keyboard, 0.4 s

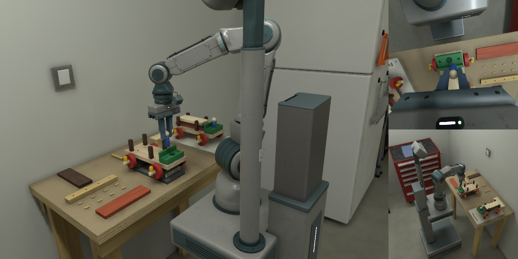R -121 391 1016, 0 100 -1, -70 -1 -71, 20. Base. Camera 575, -2 35 94, 100 5 0

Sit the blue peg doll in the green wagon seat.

> d11 f23 w1 q3 x20
